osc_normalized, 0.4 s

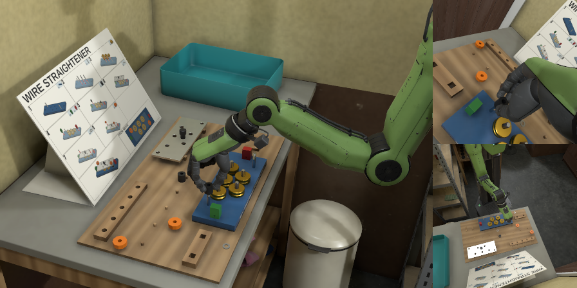R 530 -131 86, 1 1 -100, 100 7 1, 11, tips 16 33 124, 24 59 126, 6 59 125, -10 43 55. Base. Camera 439 791 808, 7 -83 -55, -100 -10 2

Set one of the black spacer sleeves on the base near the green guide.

[0.000, -0.001, -0.050, 0.000, 0.000, 0.000, 1.00, 0.000, 0.000, 0.000, 0.000, 0.000, 0.000, 0.000, 0.000, 0.000, 0.000, 0.000, 0.000, 0.000, 0.000, 0.000]
